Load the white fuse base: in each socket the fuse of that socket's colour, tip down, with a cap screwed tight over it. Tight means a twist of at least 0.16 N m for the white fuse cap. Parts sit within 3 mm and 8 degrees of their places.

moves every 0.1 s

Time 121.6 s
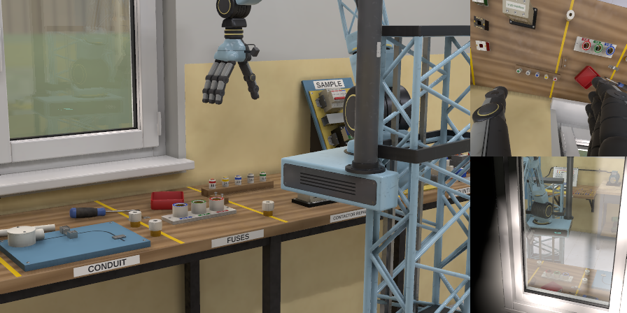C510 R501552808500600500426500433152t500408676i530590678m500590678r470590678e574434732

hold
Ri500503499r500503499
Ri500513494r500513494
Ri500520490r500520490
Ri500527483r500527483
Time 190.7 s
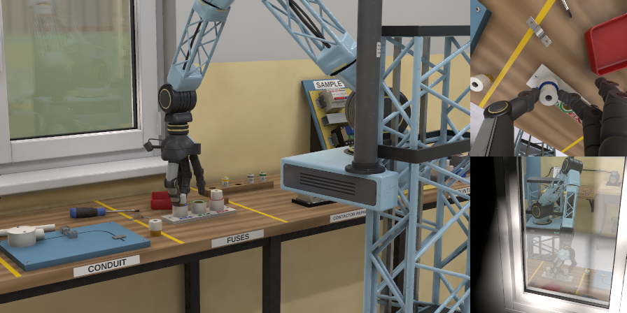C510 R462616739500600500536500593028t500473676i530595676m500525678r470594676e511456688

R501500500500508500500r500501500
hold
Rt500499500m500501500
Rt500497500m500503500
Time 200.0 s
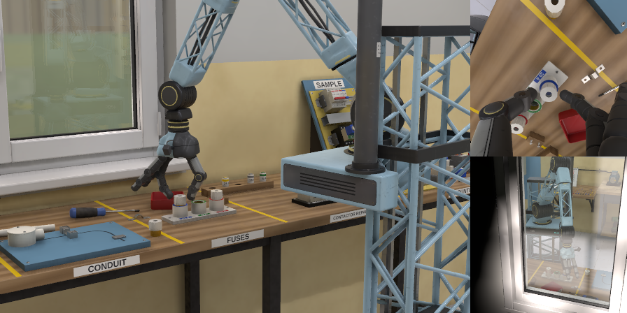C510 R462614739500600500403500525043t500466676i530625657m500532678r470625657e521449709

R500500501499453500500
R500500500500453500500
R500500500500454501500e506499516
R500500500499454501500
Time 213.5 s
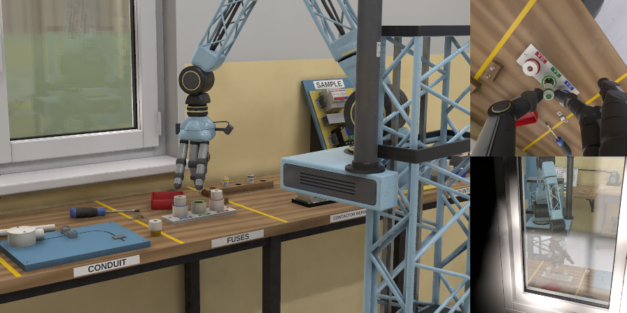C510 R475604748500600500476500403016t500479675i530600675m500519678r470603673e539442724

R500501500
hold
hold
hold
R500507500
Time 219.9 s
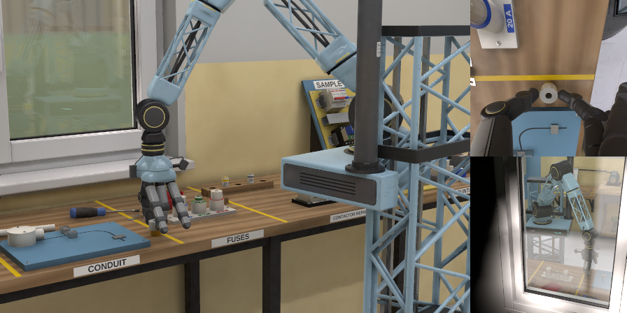C510 R448624701500600500551500414035t500470675i530625657m500528678r470621661e510458713

Rt500504500m500501500
R500500500t500504500
Rt500504500
Rt500499500
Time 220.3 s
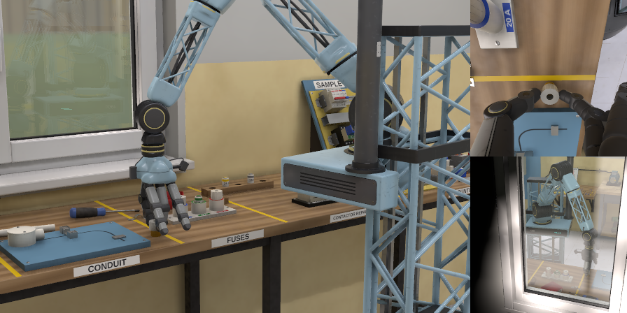C510 R448624701500600500551500414032t500474675i530625657m500529678r470621661e510458713

Rt500504499i500498502m500491498r500503498
Rt500508497i500494505m500484495r500498501
Rt500505498i500490508m500491497r500493505
Rt500507498m500491498r500492506
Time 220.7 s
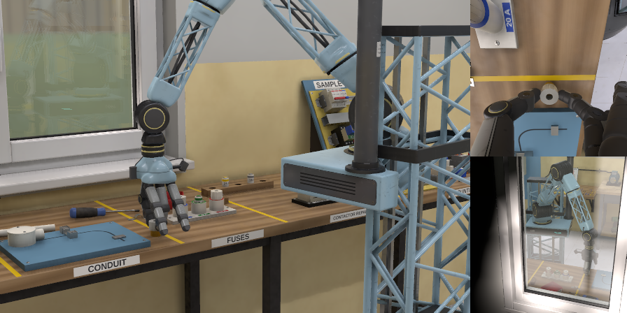C510 R448624701500600500551500414029t500474675i530619662m500527677r470618662e510458713

Ri500492506r500492506
Ri500492505r500492505
Ri500492505m500489497r500492505
Rt500507498i500492505r500492505
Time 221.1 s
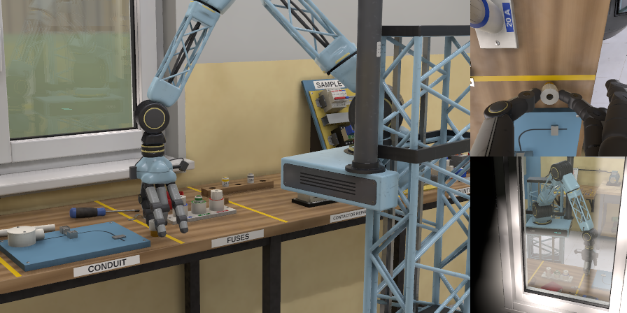C510 R448624701500600500551500414029t500475675i530609669m500527678r470608669e510458713

R501498500t500508498i500492505m500488497r500492505
R501491500i500492505r500492505
R500481501i500493504m500487496r500494503
R502468504500498500500m500486496e522483501
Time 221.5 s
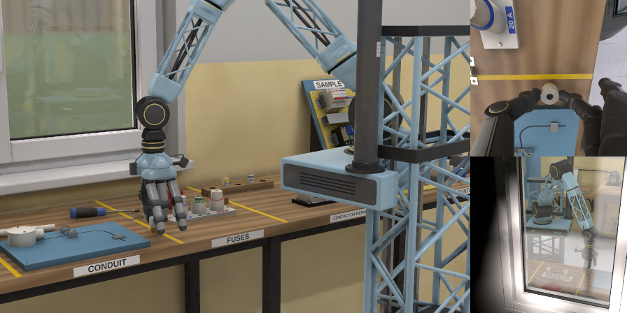C510 R448620701500600500551500414029t500475675i530600674m500527678r470599675e513456713

R504459508500494500500t500508498i500498501e531478503
R510457516500487500500t500509497i500499500r500498501e535478511
R515462526500481500500t500511497m500484495r500497501e536480517
R520473536500479500500t500512496i500499500m500481494e533484521
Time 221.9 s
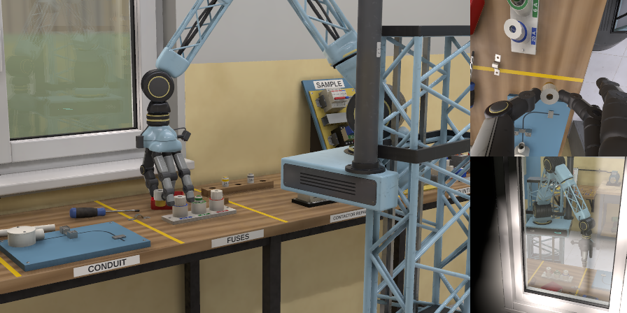C510 R452603708499600500565501424028t500475675i530597675m500527678r470596676e527446717

R524484541499478499500t500513496i500497501m500479493e529490523
R525493544499478499500t500513495m500479492
R525499545500478500500
R525501545500478500500
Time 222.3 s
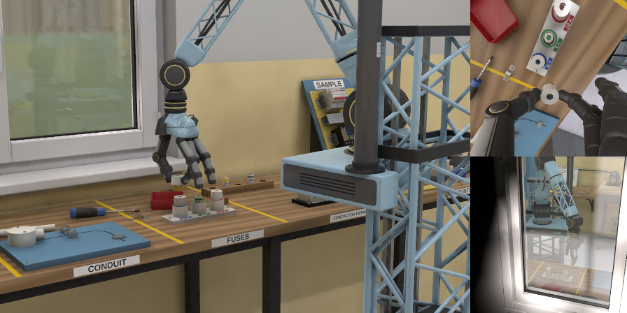C510 R463599726499600500586501450028t500475675i530595676m500526678r470594677e539443727

R526502544500479499500
R524504541500484500500
R521507536501490500500
R514509524
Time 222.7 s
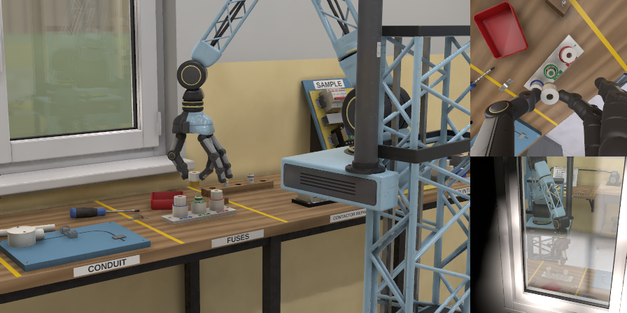C510 R473601744499600500596501473028t500476675i530595676m500526678r470594677e547443737

R506509513
R503507505500500500500e499504510
R502504502e502504511
Re502503508
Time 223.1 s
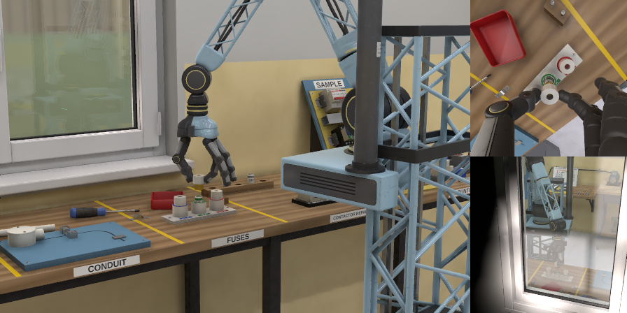C510 R475604748499600500596500473028t500476675i530595676m500526678r470594677e547444741

R500500500
hold
hold
hold
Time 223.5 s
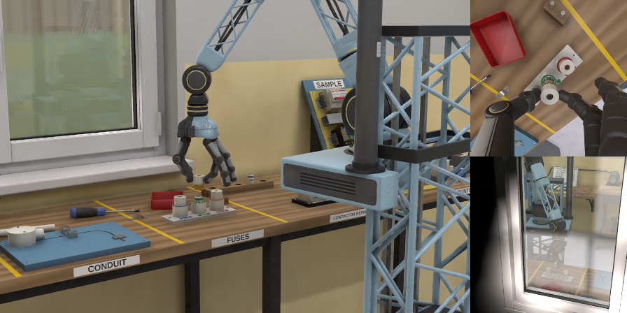C510 R475604748499600500596500473028t500476675i530595676m500526678r470594677e547445742

R499507500e497506511
R498513500500500499500e494511518
R498516501e492511514
R499514500e492508507
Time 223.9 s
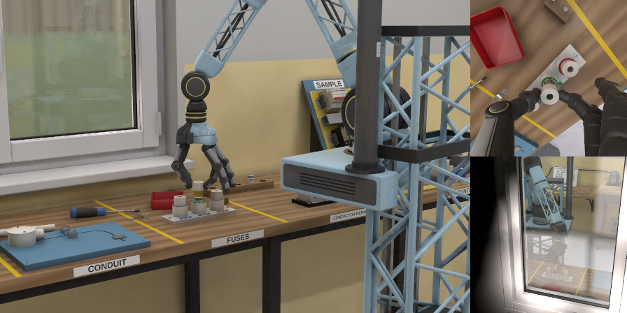C510 R475609748501600500596499473028t500476675i530595676m500526678r470594677e545448747

R501512499e492506504
R500512500e492505503
R500511500e492505503
R500509500500501500500e494504502
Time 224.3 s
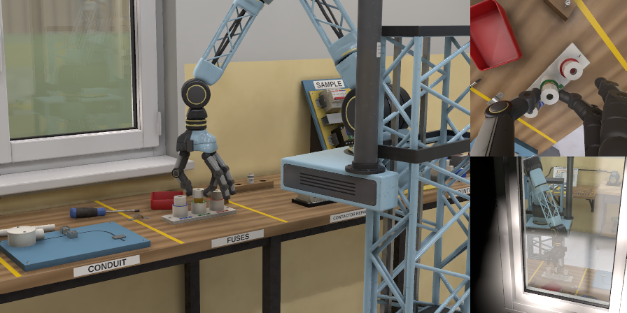C510 R475614748501600500596499473028t500476675i530595676m500527678r470594677e541451749

R500504501500505500500e496501499
R500501501501510500500e497499496
R500502501501518500500
R500501501500526500500
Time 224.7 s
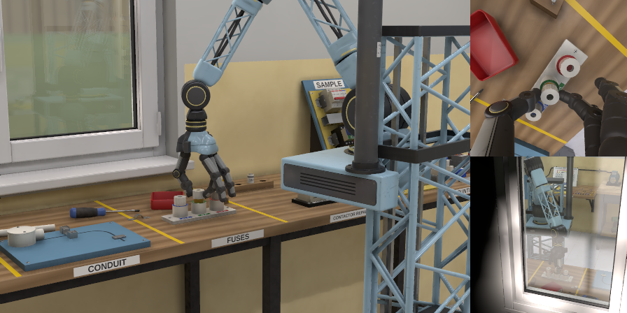C510 R474615748500600500589500454028t500476675i530595676m500527677r470594677e540451747

R501501502500536500500
R501501502500544500500
R501501501501548500500e489495477
R501501501501549500500
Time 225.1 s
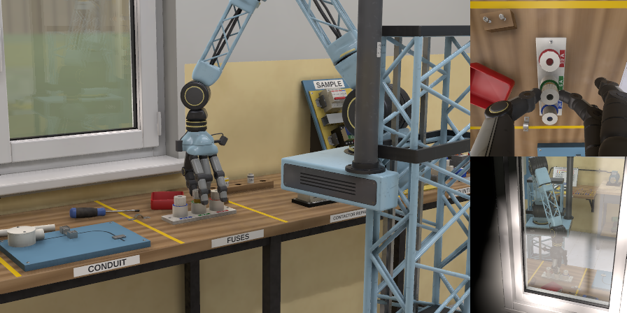C510 R475615748500600500543500410028t500476675i530595676m500527677r470594677e537449740

R501501501501549500500
R502501501500548500500
R502501501500548500500
R501500500500549500500e489498478
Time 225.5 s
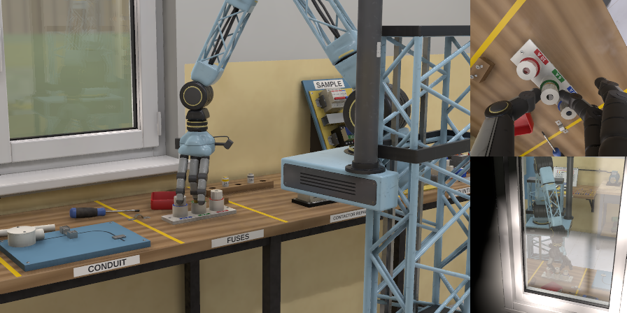C510 R475615749500600500473500404028t500476675i530595676m500527677r470594676e533447732

R501500500501549499500
R501500500501548499500
R501500499501547500500
R501500499500548500500
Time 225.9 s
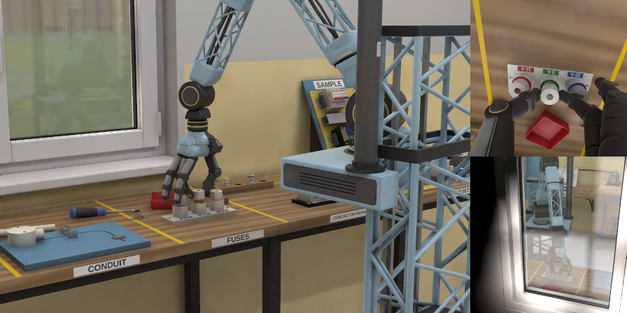C510 R475615748500600500416500446028t500475675i530595676m500526677r470594676e529447723

R501500499500548500500
R501500499501547500500
R501500499501547499500
R500500499500548499500
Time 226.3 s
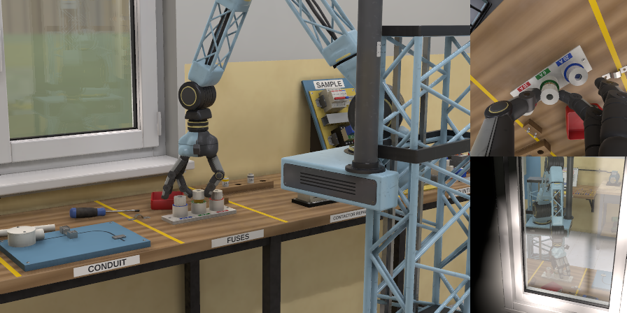C510 R476615748500600500401500515028t500475675i530595676m500526677r470594676e526447716

R500500499500548500500e491503478
R500500499501547500500
R500500499501547500500
R499500499500547500500
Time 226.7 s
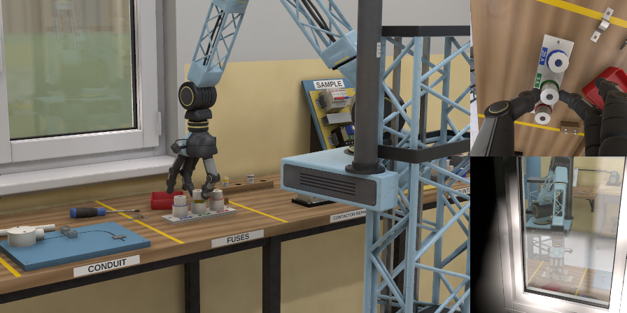C510 R476615748500600500436500577028t500475675i530595676m500526677r470594676e522448706

R499500499500547500500
R499500499500548499500
R499500499500548499500
R499500500501547500500e488508475
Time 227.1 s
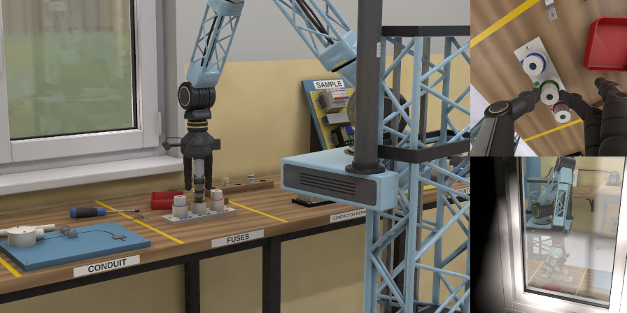C510 R475615747500600500503500600028t500475675i530595676m500526677r470594676e518451698

R499500500501547500500
R499500500501547500500
R499500501500547500500
R499500501500548500500
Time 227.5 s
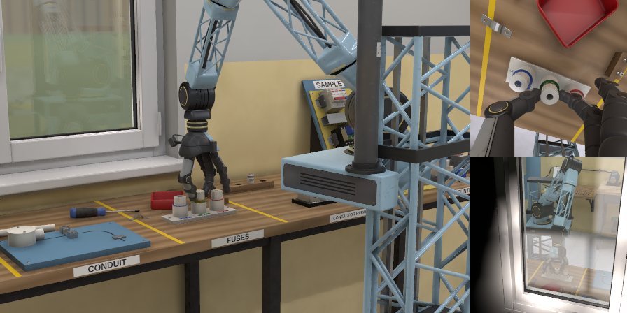C510 R475615747500600500568500574028t500475675i530595676m500526677r470594676e513454688

R499500501500548500500e486513474
R499500501501547500500
R499500501501547499500
R500500502500548499500
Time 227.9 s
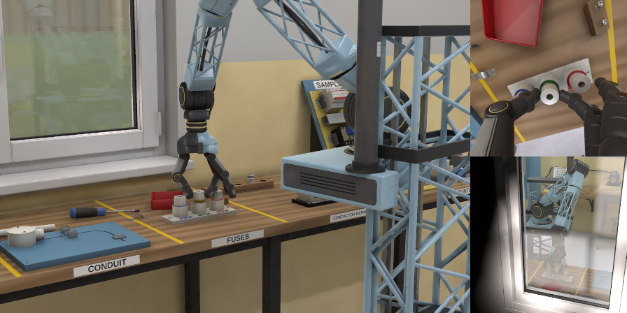C510 R475615748500600500599500511028t500475675i530595676m500527677r470594676e507460677

R500500502500548500500
R500500502501546500500
R500500501501539500500
R501500501500531500500t500510497m500484496e492514484
